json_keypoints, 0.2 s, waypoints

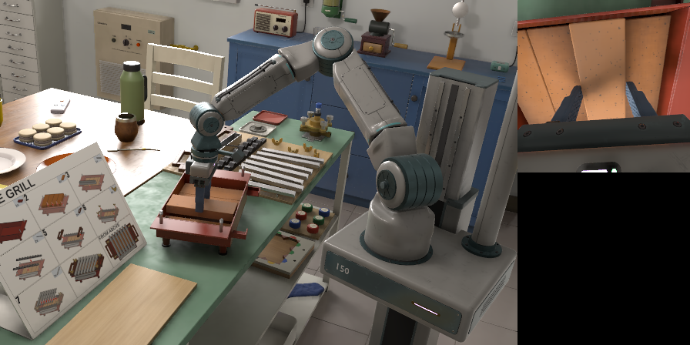R 196 -477 96, 1 0 -100, 86 51 0, 62. Base. Camera 1155 413 802, -72 -54 -43, -63 78 7
{"arm": {"points": [195.6, -476.3, 215.6, 160.9, -497.5, 95.5, 231.7, -455.6, 95.7]}, "base": [0.0, 0.0, 0.000]}

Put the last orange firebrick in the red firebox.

{"arm": {"points": [195.2, -476.1, 201.2, 164.9, -494.8, 81.0, 226.9, -458.1, 81.3]}}
